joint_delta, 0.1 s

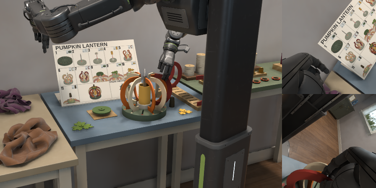R joints 69 48 -116 118 94 -33 -87, 286 -78 973, 18 21 -96, -72 69 2, 2, tips 13 31 105, 20 46 106, 5 45 105, -9 36 47, -18 35 43. L joints 43 57 -40 85 79 -60 -21, 574 334 1111, 0 0 -100, -82 57 0, 45, tips 13 0 104, 13 -79 105, 6 -37 62, -8 -34 55, -18 -32 50. Torso joints 930. Base. Camera -823 1020 1472, 71 -61 -35, -65 -76 1

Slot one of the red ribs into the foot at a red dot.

R495490504485507500493498t501511496i499494498m499495498r500500500l500500500 L500500500500500500500501t500500500i500500500m500500500r500500500l500500499
